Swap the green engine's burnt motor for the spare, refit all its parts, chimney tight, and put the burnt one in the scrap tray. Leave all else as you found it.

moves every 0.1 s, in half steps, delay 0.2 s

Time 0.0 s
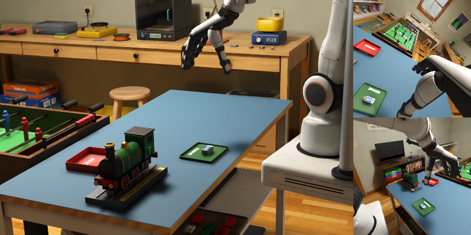C518 R522606727500600500418500557136t521485675i530648677m506649678r482650673l460647646e616521633

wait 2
Ri501500500m501500500r500485502l500497502
Ri503500500m502500500r501441491l502469509
Rm503500500r502417458l509424494
Ri502501500r503433425l510416454
Rr502472437l506449436
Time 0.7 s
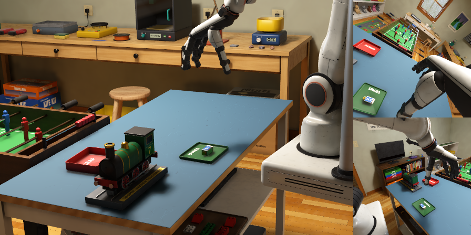C518 R522606727500600500418500557136t521485675i532648677m507649678r483604669l462623654e616521633

Rr501496469l501488453
R500500500r501500493l500501482
Rr501500497l500502494
Rr500500498l501501496 B499503500
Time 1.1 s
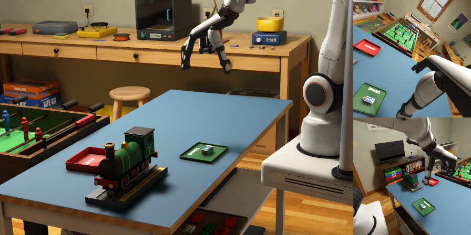C518 R522606727500600500418500557136t521484675i533648677m509649678r486557596l469554589e616521633

B497511500
Rl501500498 B495521500
R500498496 B492532500
B490541500
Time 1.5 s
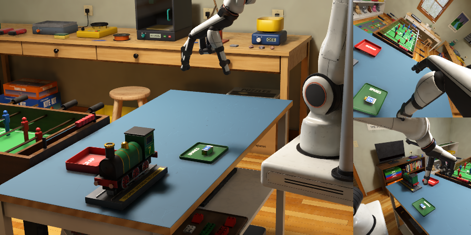C518 R521606725500600500418500557136t521484675i533648677m509649678r486557594l470555586e616521631

B488549500
B486555500
B485560500
B484565500
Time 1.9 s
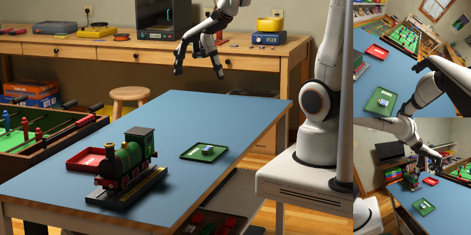C518 R514606706500600500418500557136t521484675i533648677m509649678r486557594l470555585e609521615

B484566500
B485564499
B485562499
B486557500
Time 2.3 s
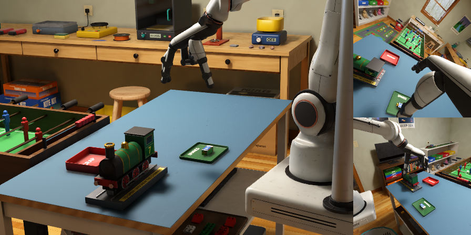C518 R504606679500600500418500557136t521484675i533648677m509649678r486557594l470555585e599521589

B487552500
B489544500
B491536500
B493527500
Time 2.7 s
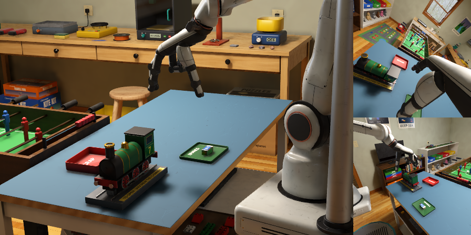C518 R495606656500600500418500557136t521484675i533648677m509649678r486557594l470555585e590521564

B496517500
B499508500
B501509500
B502520500
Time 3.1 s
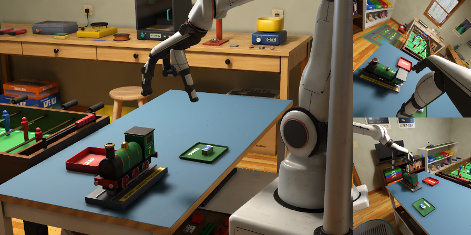C518 R491606646500600501418500557136t521484675i533648677m509649678r486557594l470555585e586521553

B504535500
B506547500
B507555500
B507560500
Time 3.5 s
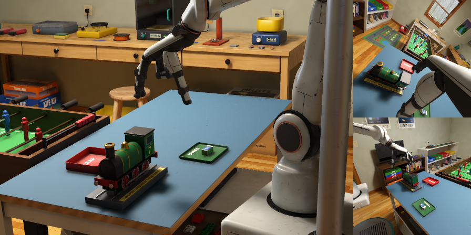C518 R484606639500600500418500557136t521484675i533648677m509649678r486557594l470555585e580521546

B507560500
B507557501
B507552501
B505543500
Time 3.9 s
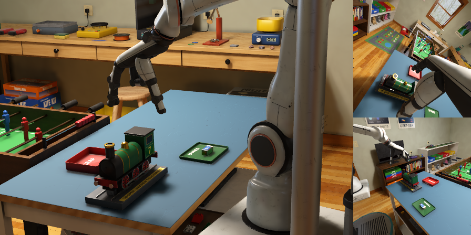C518 R467606619500600500418500557136t521484675i533648677m509649678r486557594l470555585e563521527

B503530500
B502516500
hold
hold
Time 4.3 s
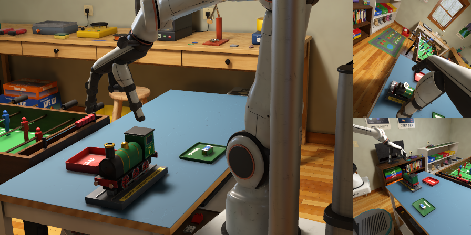C518 R455606606500600501418500557136t521484675i533648677m509649678r486557594l470555585e550521513

hold
hold
hold
hold
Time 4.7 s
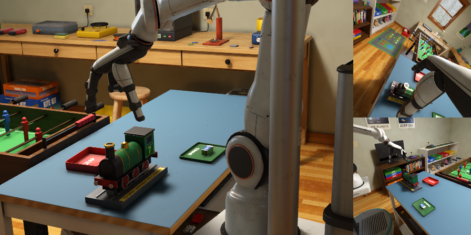C518 R455606606500600500418500557136t521484675i533648677m509649678r486557594l470555585e550521513

hold
R500504500
R500518500e500518500
R502534500e500536500
R502542500e500544500
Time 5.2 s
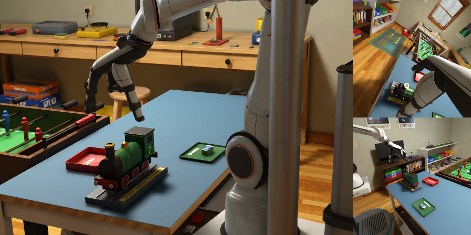C518 R455606606500600500418500557136t521484675i533648677m509649678r486557594l470555585e549521513

R500536500e500542500
R500526500e500532500
R502510500
hold
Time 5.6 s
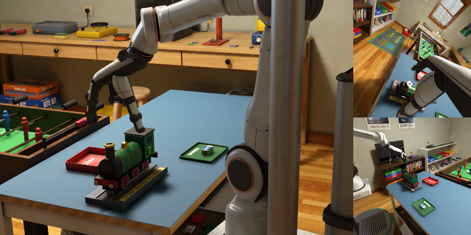C518 R455615606500600500418500557136t521484675i533648677m509649678r486557594l470555585e549529513

hold
hold
R500500500
R500500502500504500500t500504501i501496501m500496500
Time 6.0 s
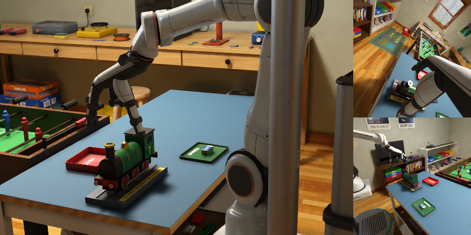C518 R455616606500600500418500557136t521484675i533648677m509649678r486557594l470555585e550531512

R497504506500512500500t500509502i501490501m500491500
R495506510500522500500t500511501i500489500m500488500
R493510517500532500500t500513500m500488500
R494510519502536500500t500510500i500493499m500488500
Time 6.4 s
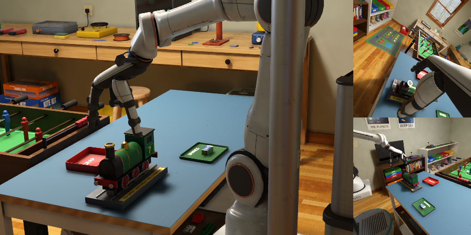C518 R455617607500600500421500562128t522491677i534638680m509642678r486557594l470555585e550531513

R492510519502538500500t500511500i500489500m500488500
R492510519502538500500t500512500i500488500m500488500
R492510519502536500500t500511500i500489500m500488500
R492510519502538500500t500510500i500489500m500488500
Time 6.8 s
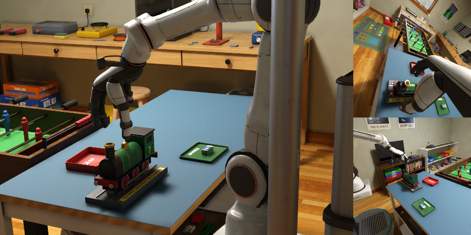C518 R453619611500600500444500583094t522508677i533624678m509624678r486557594l470555585e548530516

R492512519500538500500t500509500i500488500m500488500
R492512519500538500500t500509500i500488500m500488500
R494510519502536498500t500509500i500488500m500488500
R493510517502536498500t500510500i500488500m500488500
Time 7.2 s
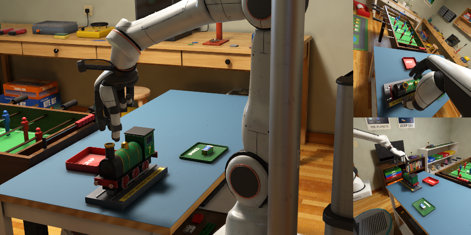C518 R451622615499600499466500594070t522519677i533611678m509610678r486557594l470555585e545530520

R493508515502530500500t500510500i500494500m500495500
R495506510500522500500t500510500i500495500m500496500
Rt500505499i500496499m500496499r500500499l500500499
R500502500500502498500t499500500i500499500m500499500r500501500l501500500
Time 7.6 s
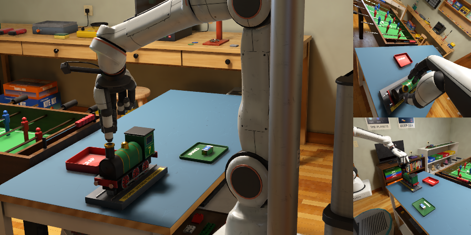C518 R449624618499600500491500600046t522531677i533599678m509598678r486557594l470555585e538529526

Rt500501500i500499500m500499500r500501500l501500500
Rt501512498i500495499m500495499r500500498l500500498
Rt500503500i501500500m500501500r500499500l499500500
Ri500502500m500502500r500500501l500500501
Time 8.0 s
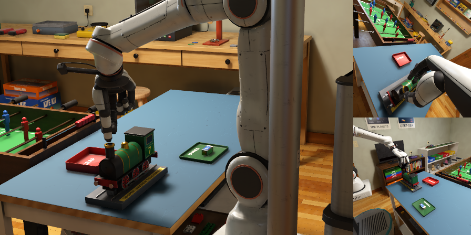C518 R449624619500600500493500600039t521535677i533596678m509595678r486557594l470556585e536530527

R504498500t499495501
Rl501500500
hold
hold
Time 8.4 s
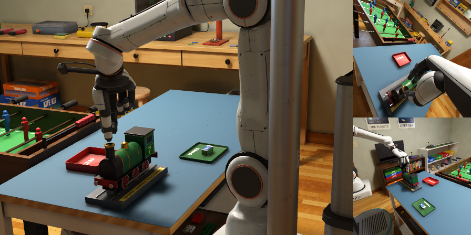C518 R449624619500600500493500600038t521537677i534596678m509596678r486557594l470556585e537530527

R500510498t500505500i500497500m500497500
R500524496i500496500m500496500
R500538496t500505500i500496500m500496500
R500546498t500504500i500496500m500496500
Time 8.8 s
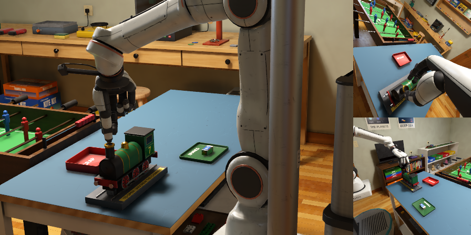C518 R449626619500600500493500600034t521539677i533595678m509594678r486557594l470556585e537530527

R500538500t500504500i500496500m500496500
R502526500t500501499i500496500m500496500
R502512502t500501499i500496500m500496500
Ri500496500m500496500
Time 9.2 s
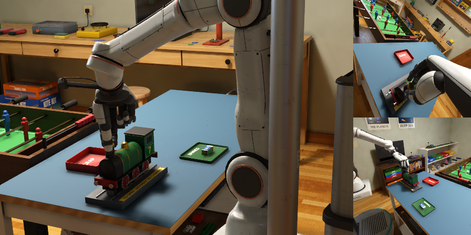C518 R449635618501600500493500600026t521542677i533589678m509589678r486557594l470556585e534530529

Ri500496500m500496500
Ri500496500m500496500
Ri500496500m500496500
Ri500496500m500496500
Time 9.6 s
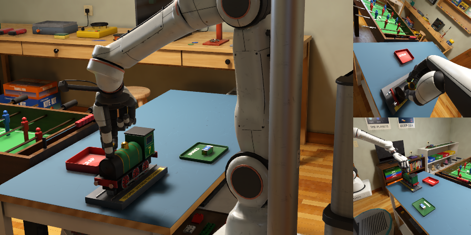C518 R449635618500600500493500600022t521541677i534584678m509584678r486557594l470556585e534530529

Ri500495500m500495500
Rt500501500i500495500m500501500
Rt500502500i500499500m500499500
Rt501515497i499495498m500494497r500500498l500500498
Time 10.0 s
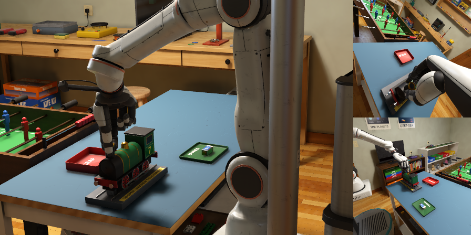C518 R449635618500600500493500600018t521540677i534579678m509581678r486557594l470556585e534530529

R502500500500496500500t502525493i498491496m499488495r500500496l501500496
R500500500500470500500t502526492i497489495m499488494r500500496
R498500498498444500500t502526492i497489495m499487494r500500496l501501496
R500500498498442502500t502529491i497488496m500486494r500500496l501501496
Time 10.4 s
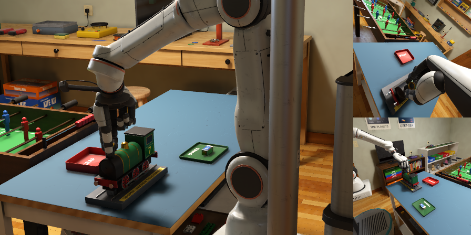C518 R449635618501600500489500599014t522543676i534578678m508580678r486557591l470556582e534530529

R500498498500452502500t502531490i497485495m500484493r500500496
R500500498500460502500t503535488i497484494m499483492r500501496l500501497
R500500498500462502500r500501496l500501497
R500500498498464502500r500501496l500501497
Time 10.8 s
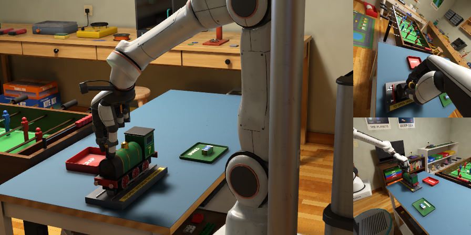C518 R448635618501600500452500588014t521544677i534578678m509580678r486557586l470557577e538529526

R500500498498464500500t503534487r499501497l500501497
R500500498498464500500
R500500498500464500500r499502498l500501498
R500500498498462500500
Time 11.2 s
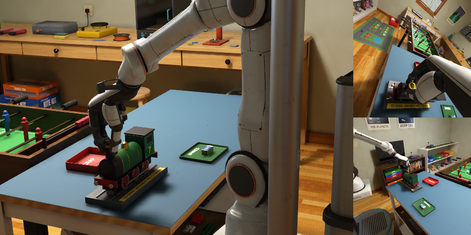C518 R448635618501600500430500571013t521544676i534577678m507579678r486558581l469558573e538529526

R500500498498462500500
R498500498498460502500r500502499
R498500496498458500500
R498500496498450500500
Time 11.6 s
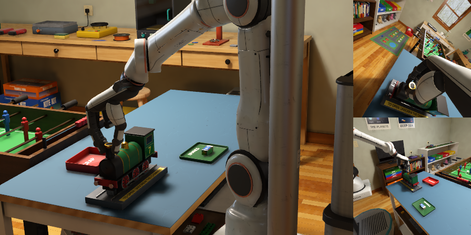C518 R448635618501600501413500549013t521544676i534577678m507579678r486560580l469559572e537530529

R498498496498444500500
R500498498498460500500
R498498498498484500500
hold
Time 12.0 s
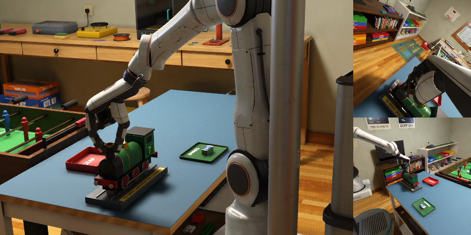C518 R448635617500600501401500514013t521544676i534576677m507579678r486561579l469559572e533530535

hold
R498500498t502522494i498492497m501490496
Rt500504499i500499499m500498499
Rt500499500i500501500m500501500
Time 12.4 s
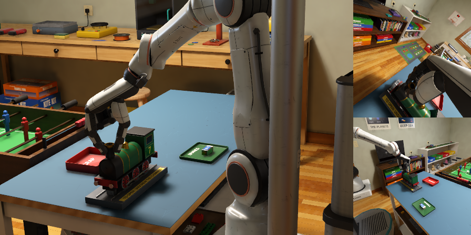C518 R448635617500600500401500511013t521543676i534576677m507579678r486561579l469559572e532531537

Rt500499500i500502500m499501500
Rt500500499i500502500m500502500
R504500500t500499499i500503500m500503500
R523498510t501496499i500510500m500511499r500498503l501498503
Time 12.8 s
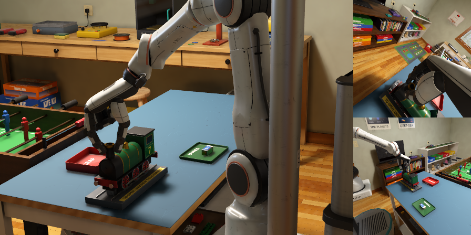C518 R448635617500600500401500511019t520539677i534578677m507581678r486561579l469559572e532531537

R540498519i500511501m501510500r500499505l500498504
R530500498t501500500i500508500r500496507l501498508
R509502469t500504501i498499499r500498508l501499506
R500502450t500505501m501500500r500499506
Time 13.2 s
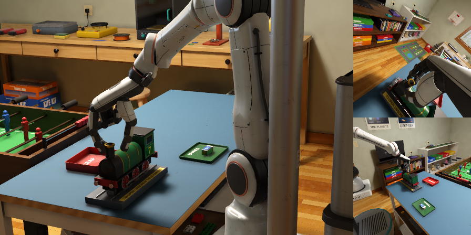C518 R452635619499600500401499511036t521536676i536596679m508591678r486559584l469557575e533531537

R494502446i498497499r500501505l500500502
R476502478t500502500i500498500m501490498r500500503l500500502
R460500521i500499500m501492498r500500503l500500502
R471500561m500499499l500500502
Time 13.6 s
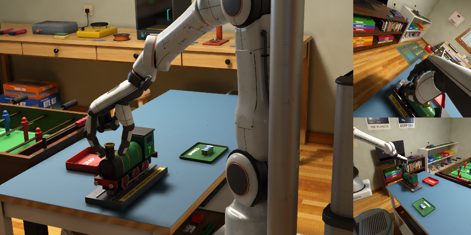C518 R451635610500600501401500511030t521541677i533592678m509593679r486558592l469556581e536530531

R500500578m500501500
R536496567l501499501
R551498538t495507498m500501500l501499501
R538498493t499502499m500501500
